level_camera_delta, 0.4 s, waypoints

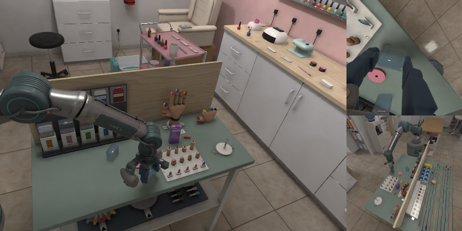R -19 831 600, -3 100 2, -58 0 -82, 58. Base. Camera 878, 7 63 77, 99 -12 0

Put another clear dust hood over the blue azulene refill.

R497472503500501500496 B500500500
